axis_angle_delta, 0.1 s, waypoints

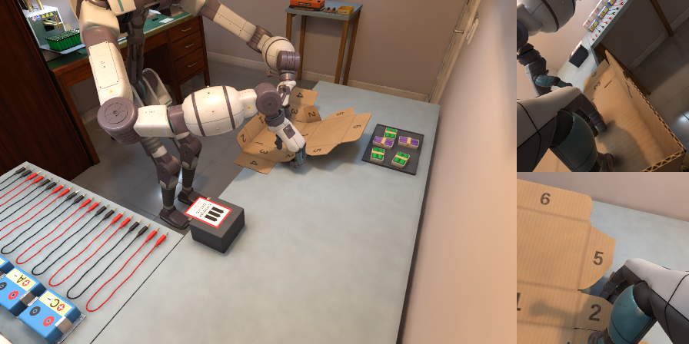R 792 -168 882, -26 32 -91, 91 -23 -34, 60, tips 22 18 153, 30 98 155, 5 98 155. L 693 40 864, 29 0 -96, -9 100 -3, 40, tips 21 -29 153, 29 -88 154, 6 -90 154. Base. Camera 1125 -1015 1582, -36 66 -66, 88 47 -1

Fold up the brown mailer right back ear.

right position: -3.8 0.1 0.7; rotation: 0.97 -0.24 0.04 7.9; thumb: -0.1 -0.1 0.0; index: 0.0 -0.1 0.0
left position: 0.1 0.2 -1.0; rotation: 0.68 0.48 0.56 1.3; gripper: 4.3; thumb: 0.0 0.2 0.0; index: 0.1 -0.1 0.1; middle: 0.0 0.0 0.0
base: 0.0 0.0 0.0
